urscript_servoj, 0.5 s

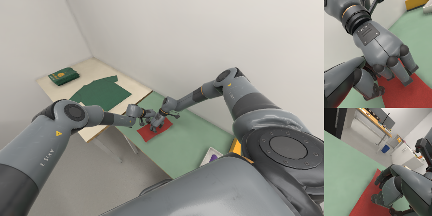R joints 70 50 -120 76 -16 37 57, 479 -136 46, 3 0 -100, -27 96 0, 26, tips 17 26 124, 25 68 124, 6 68 124, -13 40 67. L joints 86 8 -138 63 50 13 59, 553 -116 45, 0 0 -100, -26 97 0, 25, tips 17 -26 123, 25 -67 125, 6 -68 124, -13 -41 66. Torso joints 770. Base. Camera 121 -28 739, 59 -23 -78, -36 -93 0
servoj([1.2211, 0.8746, -2.1014, 1.3340, -0.2805, 0.6413, 0.9911]) # right
rq_move(187) # right
set_thumb([0.017, 0.026, 0.124]) # right
set_index([0.025, 0.068, 0.124]) # right
set_middle([0.006, 0.068, 0.124]) # right
set_ring([-0.013, 0.040, 0.067]) # right
servoj([1.4952, 0.1313, -2.4105, 1.0917, 0.8738, 0.2204, 1.0239]) # left
rq_move(187) # left
set_thumb([0.017, -0.026, 0.123]) # left
set_index([0.025, -0.067, 0.125]) # left
set_middle([0.006, -0.068, 0.124]) # left
set_ring([-0.013, -0.041, 0.066]) # left
set_torso([0.770])
set_base([0.000, 0.000, 0.0000])

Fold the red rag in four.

servoj([1.1735, 0.8619, -2.0914, 1.3057, -0.2718, 0.6286, 0.9618]) # right
set_thumb([0.017, 0.026, 0.123]) # right
set_ring([-0.013, 0.041, 0.066]) # right
servoj([1.4439, 0.0984, -2.4150, 1.0377, 0.8705, 0.2211, 1.0106]) # left
set_ring([-0.013, -0.040, 0.066]) # left
